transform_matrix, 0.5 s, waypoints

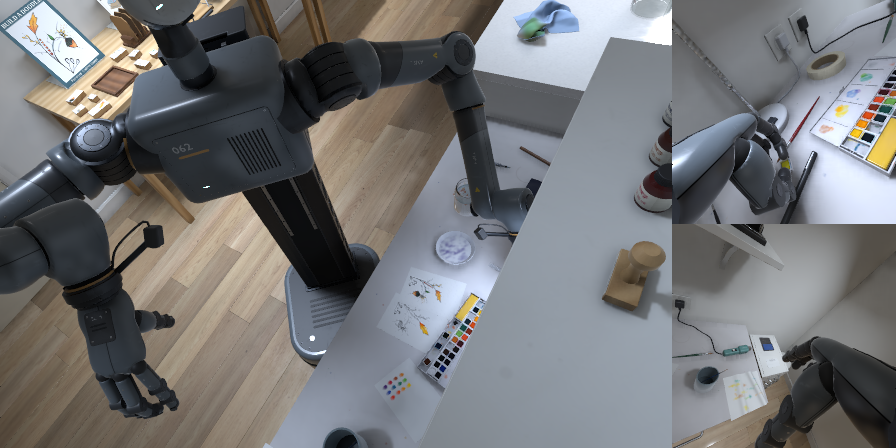R 494 -107 1258, 0 0 -100, 100 0 0, 96, tips 17 -13 122, 29 106 123, 6 107 125, -18 107 121. L 339 533 777, 6 -10 -99, -96 -29 -3, 3, tips 17 -31 108, 25 -57 109, 6 -44 70, -13 -41 63. Base. Camera 710 230 1796, -56 -9 -82, 17 96 -22
right matrix: 0.000 1.000 0.000 0.494 1.000 0.000 0.000 -0.107 0.000 0.000 -1.000 1.258; gripper: 0.096; thumb: 0.017 -0.013 0.122; index: 0.029 0.106 0.123; middle: 0.006 0.107 0.125; ring: -0.018 0.107 0.121
left matrix: 0.283 -0.957 0.059 0.339 -0.952 -0.287 -0.102 0.533 0.115 -0.027 -0.993 0.777; gripper: 0.003; thumb: 0.017 -0.031 0.108; index: 0.025 -0.057 0.109; middle: 0.006 -0.044 0.070; ring: -0.013 -0.041 0.063
base: 0.000 0.000 0.000

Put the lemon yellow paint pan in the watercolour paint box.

right matrix: 0.000 1.000 -0.001 0.494 1.000 0.000 0.000 -0.107 0.000 -0.001 -1.000 1.258
left matrix: -0.221 -0.974 0.042 0.347 -0.964 0.212 -0.159 0.480 0.146 -0.076 -0.986 0.777; gripper: 0.000; thumb: 0.018 -0.033 0.107; index: 0.025 -0.054 0.108; middle: 0.006 -0.044 0.071
